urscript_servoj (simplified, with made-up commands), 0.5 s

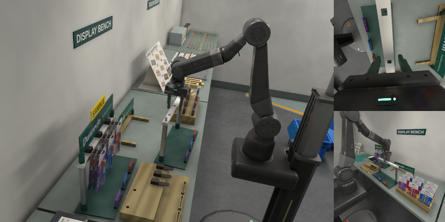R joints -5 26 91 0 63 -82, 507 -27 224, 0 -1 -100, 100 -6 0, 50. Torso joints 524. Base. Camera 333 1250 880, 14 -87 -47, -97 -21 10
servoj([-0.0885, 0.4579, 1.5931, -0.0061, 1.0918, -1.4233])
rq_move(139)
set_torso([0.524])
set_base([0.000, 0.000, 0.0000])

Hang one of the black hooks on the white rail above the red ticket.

servoj([-0.1414, 0.3382, 1.5365, -0.0055, 1.2685, -1.2101])
rq_move(162)
set_base([0.000, 0.000, 0.0001])
